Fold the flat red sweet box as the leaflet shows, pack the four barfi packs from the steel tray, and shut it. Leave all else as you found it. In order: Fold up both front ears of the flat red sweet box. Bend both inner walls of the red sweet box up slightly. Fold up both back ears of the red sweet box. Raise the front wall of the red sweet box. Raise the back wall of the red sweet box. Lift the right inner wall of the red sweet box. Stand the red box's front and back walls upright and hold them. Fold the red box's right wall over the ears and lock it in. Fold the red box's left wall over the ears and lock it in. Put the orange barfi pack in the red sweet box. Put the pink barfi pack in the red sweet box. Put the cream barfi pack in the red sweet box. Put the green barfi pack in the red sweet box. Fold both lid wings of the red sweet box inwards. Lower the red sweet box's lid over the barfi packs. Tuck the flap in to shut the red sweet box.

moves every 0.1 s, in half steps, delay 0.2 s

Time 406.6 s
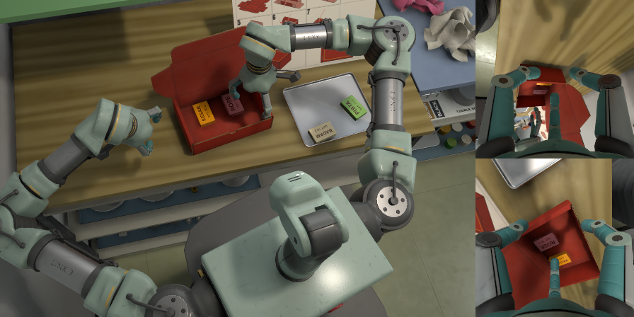C567 R528750401505600502440505420093t500446647i547527647m453527647e597689400 L455743373512591540404500528053t500535647i530483646m470483646e402704298

R659524443496492502500
R651532452495490504500
R627532461497490505500
R595526473
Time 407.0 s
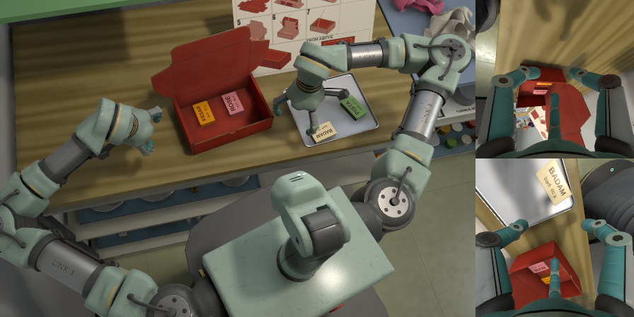C567 R560752390502600502443503418093t500445647i547527647m453527647e633693385 L455743373512591540404500528053t500535647i530483646m470483646e402704298

R557516482499496502500
R526506492
hold
hold
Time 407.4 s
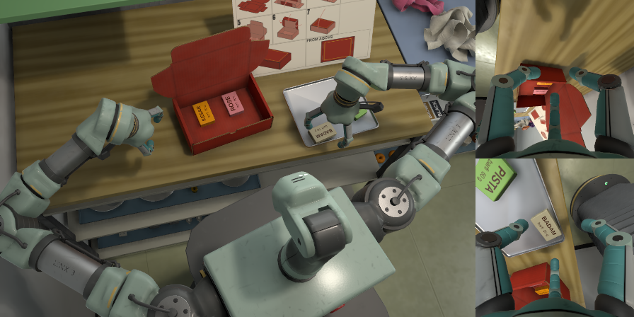C567 R576757385499600501446500416093t500445647i547527647m453527647e645696375 L455742373512591540404500528053t500535647i530483646m470483646e402704298

hold
hold
hold
hold
hold
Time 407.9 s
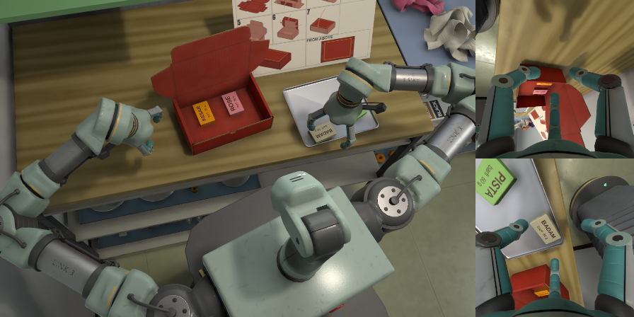C567 R577757385500600500446500416093t500445647i547527647m453527647e646697374 L455743373512591540404500528053t500535647i530483646m470483646e402704299

R498496496
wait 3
R500516496
R501538494500502500500
R502558492500504500500
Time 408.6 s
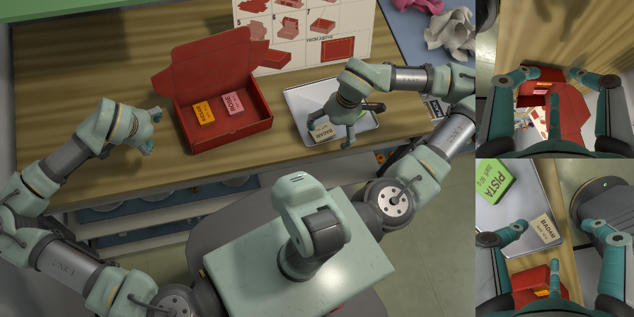C567 R576757385500600500446500416093t500445647i547527647m453527647e646697374 L455743373512591540404500528053t500535647i530483646m470483646e402704299

R502564492500504500500
R501558494500504500500
R500546496t500504500i497498500m504498500
R499526497t500512500i490494500m510494500
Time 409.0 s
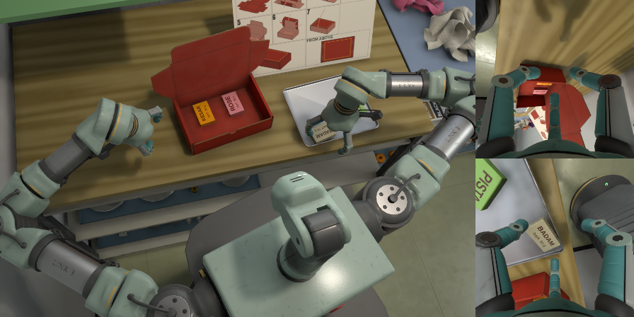C567 R577766384500600500445500417093t500445647i547527647m453527647e646699374 L455743373512591540404500528053t500535647i530483646m470483646e402704299

Rm510494500
R499500497t500501500i498499500m502499500
Rt500503499i496498499m505496499
Rt500506498i493496498m510493498
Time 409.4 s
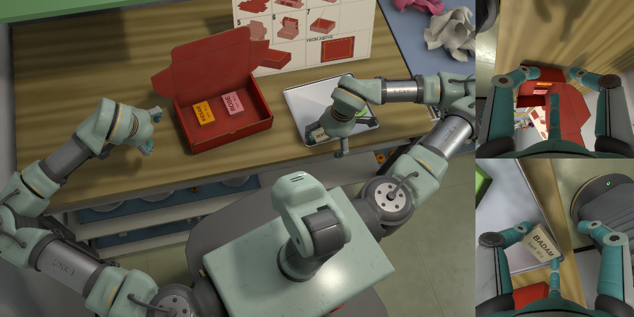C567 R577772384500600500444500417078t500453647i541523647m459524647e645701374 L455743373512591540404500528053t500535647i530483646m470483646e402704299

R499494497t500509498i490495498m511492498
R499482497t500511498i490494498m513491498
R499464497t500512499i493496499m512490498
R497438498m511489498e499476502 Le502502504
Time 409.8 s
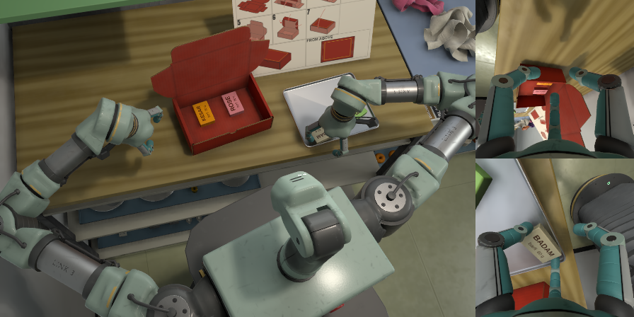C567 R577772384500600500444500417072t500454646i534520645m461524646e645701374 L455743373512591540404500528053t500535647i530483646m470483646e402704299

R491416499m510487498e494470506
R464414509500502500500e468464530
R432426518499504502500t500509498i501500500m508486498
R392448525498506503500i502501500m507486498
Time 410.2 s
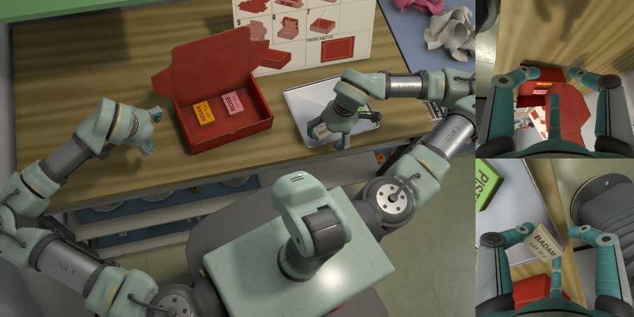C567 R576763384500600500444500417065t500455647i528516644m463526646e646698374 L455742373512591540404500528053t500535647i530483646m470483646e402704299

R365468527497506505500t500508499i502501501
R351484516497506505500t500509499i501501500
R345492504t500510499i499499500m509487498
R345494487
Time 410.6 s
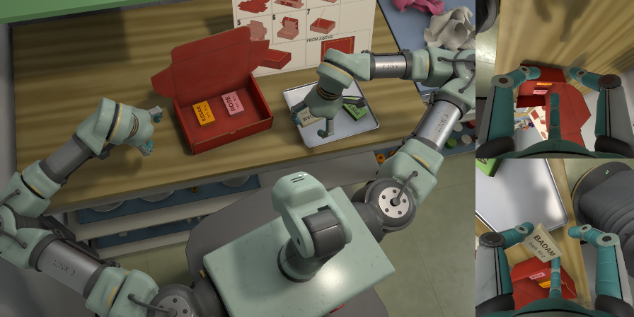C567 R561753388498600499441498419067t500454646i529516645m462525646e632693386 L455743373512591540404500528053t500535647i530483646m470483646e402704299

R345496476501502503500m509487498
R346496470
R347498468i499500500
R355498470
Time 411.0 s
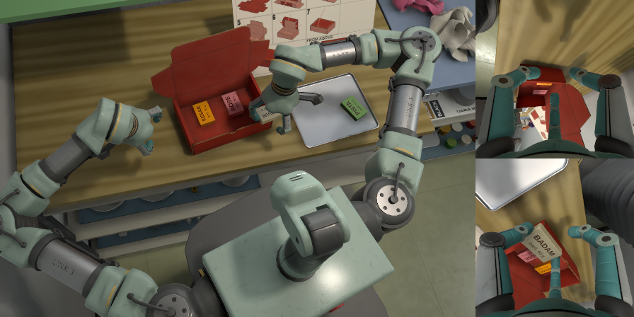C567 R533753388497600498440497420066t500454647i528516645m462524647e605693398 L455743373512591540404500528053t500535647i530483646m470483646e402704299

R370498472501502503500
R402498477
R435498485
R467496492
